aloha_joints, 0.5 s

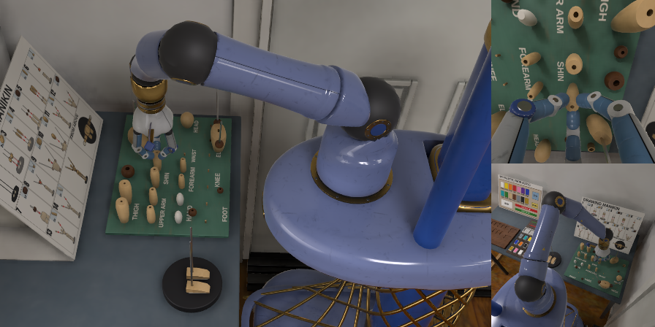R joints -12 61 -48 107 65 45 -45, 464 -184 73, 0 -1 -100, 88 -48 0, 12, tips 0 -14 146, 11 7 146, -13 8 146. Torso joints 591. Base. Camera 315 808 1160, -4 -66 -75, -100 1 5
[-0.212, 1.066, -0.833, 1.869, 1.143, 0.784, -0.777, 0.09, 0.000, -0.014, 0.146, 0.011, 0.007, 0.146, -0.013, 0.008, 0.146, 0.591, 0.000, 0.000, 0.000]

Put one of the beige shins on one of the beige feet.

[-0.336, 0.917, -0.967, 1.939, 1.012, 0.870, -0.703, 0.00, 0.000, -0.002, 0.140, -0.003, -0.002, 0.137, 0.001, -0.001, 0.138, 0.590, 0.000, 0.000, 0.000]
